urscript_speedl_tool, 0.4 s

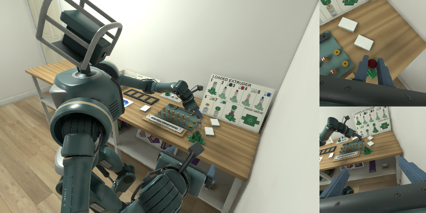R 105 381 343, 44 41 80, 86 7 -51, 110. L 247 536 815, 60 80 7, 10 1 -99, 20. Base. Camera 1510, 2 52 85, 100 -4 0

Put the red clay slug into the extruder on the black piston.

speedl(in_tool([0.000, 0.000, 0.000, 0.00, 0.00, 0.00]), a=5) # right
rq_move(0) # right
speedl(in_tool([-0.005, 0.051, 0.013, -0.03, 0.01, 0.03]), a=5) # left
rq_move(214) # left
set_base([0.000, 0.000, 0.000])
